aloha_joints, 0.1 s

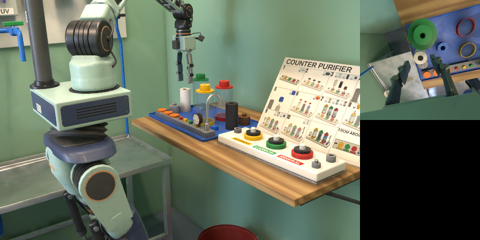R joints -41 53 -20 68 18 62 20, 568 310 155, 0 -1 -100, -1 -100 1, 63. Torso joints 428. Base. Camera -385 -1095 479, 52 80 -29, 83 -56 -3
[-0.722, 0.927, -0.356, 1.195, 0.310, 1.079, 0.356, 0.46, 0.428, 0.000, 0.000, 0.000]

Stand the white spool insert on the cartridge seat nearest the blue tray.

[-0.720, 0.954, -0.345, 1.219, 0.316, 1.029, 0.351, 0.46, 0.428, 0.000, 0.000, 0.000]
